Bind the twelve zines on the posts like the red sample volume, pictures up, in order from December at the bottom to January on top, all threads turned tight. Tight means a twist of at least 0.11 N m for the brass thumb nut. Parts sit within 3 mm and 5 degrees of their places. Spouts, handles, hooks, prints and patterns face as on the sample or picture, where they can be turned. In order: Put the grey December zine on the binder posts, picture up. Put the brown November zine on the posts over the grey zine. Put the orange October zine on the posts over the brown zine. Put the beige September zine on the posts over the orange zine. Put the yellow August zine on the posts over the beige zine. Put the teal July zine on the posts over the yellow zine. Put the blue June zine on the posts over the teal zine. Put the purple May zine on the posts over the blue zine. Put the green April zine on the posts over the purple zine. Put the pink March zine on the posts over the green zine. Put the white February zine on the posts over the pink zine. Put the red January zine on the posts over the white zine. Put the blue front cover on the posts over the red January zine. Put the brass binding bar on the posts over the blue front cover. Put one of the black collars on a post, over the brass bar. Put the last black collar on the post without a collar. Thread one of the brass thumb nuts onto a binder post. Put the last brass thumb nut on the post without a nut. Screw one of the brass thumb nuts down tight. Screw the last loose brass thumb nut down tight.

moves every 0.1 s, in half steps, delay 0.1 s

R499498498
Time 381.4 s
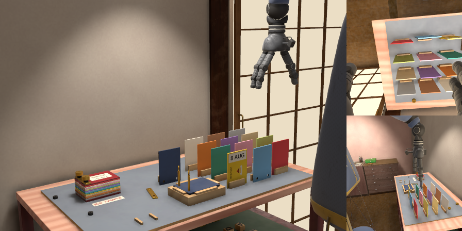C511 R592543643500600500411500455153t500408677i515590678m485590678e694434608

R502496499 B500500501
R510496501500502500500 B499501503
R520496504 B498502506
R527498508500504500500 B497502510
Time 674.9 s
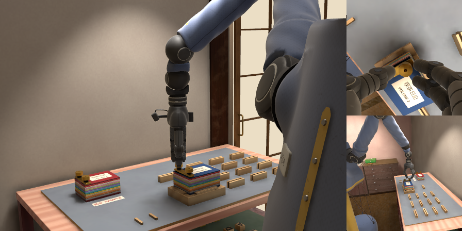C511 R500598584500600500499500600028t500474677i515524678m485525678e583440571

R501508498t500505500i500496500m500496500
Rt500504500i500496500m500496500
R503500497500512500500t500501500i500500501m500499500
R501498498500548500500t500503499i500499500m500499500
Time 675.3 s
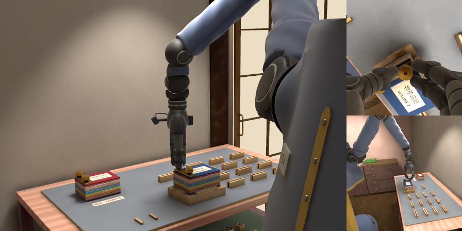C511 R500600584500600500502500600018t500480677i515519678m485520678e583441572

R501498498500580500500t500507497i500496498m500496498
R498496499500596500500t500511495i500493497m500493497
R500496500501598498500t500510496e513528520
R500496500501598498500t500510496i500494498m500493498
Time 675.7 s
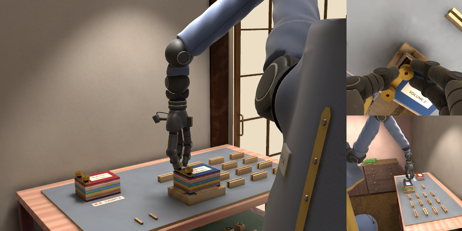C511 R500600584500600500554500584014t500481676i515518677m485518677e586445574

R500496500500600500500
R500496500500602500500
R502496501500602500500
R502496501500602500500
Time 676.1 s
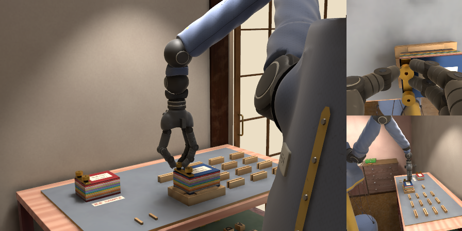C511 R499600585500600500596500527014t500482676i515517677m485518677e589449577

R502496499500602500500
R502496499500602500500
R502496499500602500500
R502496499500602500500
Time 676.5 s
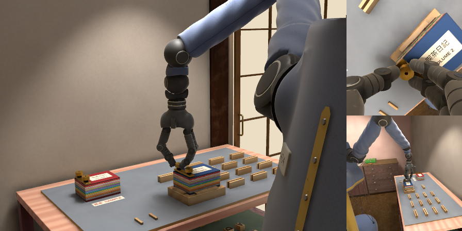C511 R499600585500600500589501455014t500482676i515517677m485518677e591453579

R502496499498602499500
R502496499498600499500
R502496499500598500500e509526513
R502496499501596498500
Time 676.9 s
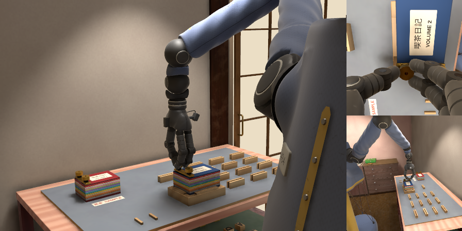C511 R500600586500600500536500407014t500482676i515517677m485518677e594457580

R503496497500598500500
R501496496500598500500
R503494497500598500500
R503496497498598499500
